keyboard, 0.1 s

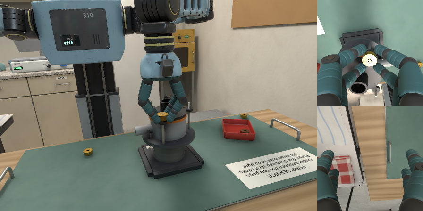R -460 79 423, 0 100 0, 99 0 17, 112, tips 19 -66 131, 19 66 131, -19 66 131, -19 -66 131. L 1 165 419, 0 100 0, -99 0 -14, 12, tips 18 14 131, 19 -14 131, -19 -14 131, -19 14 131. Base. Camera 322, -1 33 94, 100 4 0

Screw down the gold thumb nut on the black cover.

L> q12
